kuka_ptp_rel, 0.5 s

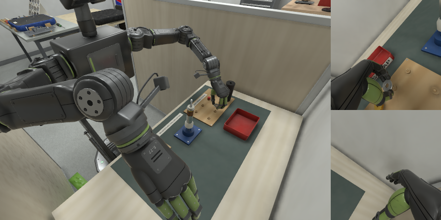R joints 108 36 -91 66 -99 73 -149, 654 -244 310, 0 0 -100, 100 0 0, 96, tips 15 -12 123, 21 106 124, 4 106 125, -13 107 122, -28 104 102. L joints 73 71 -86 102 72 -42 17, 512 332 58, 2 -1 -100, -94 33 -2, 25, tips 15 -26 124, 24 -65 125, 6 -67 126, -10 -42 56, -22 -42 51. Torso joints 326. Base. Camera 739 -344 645, -49 55 -68, 77 64 -3

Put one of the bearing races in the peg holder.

R: PTP_REL {A1 -0.01, A2 -0.04, A3 0.00, A4 -0.07, A5 0.01, A6 -0.01, A7 -0.03}
L: PTP_REL {A1 -2.29, A2 -0.87, A3 -0.63, A4 -1.11, A5 -2.00, A6 2.52, A7 0.88}
L: GRIP(10.0)
